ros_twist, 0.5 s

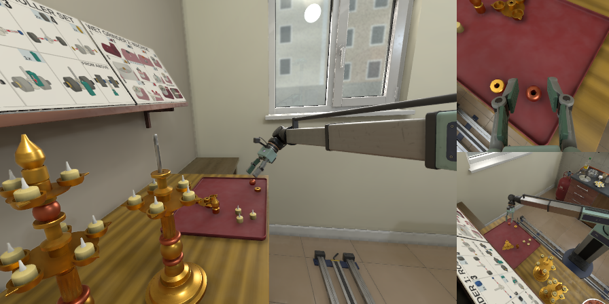R 544 -786 66, 61 43 -67, 58 -81 0, 43. Camera 474 121 403, 19 -95 -25, -98 -18 -6

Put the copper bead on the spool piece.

twist: {linear: {x: 0.002, y: 0.002, z: -0.049}, angular: {x: 0.00, y: 0.00, z: 0.00}}
gripper: {position: 0.043}
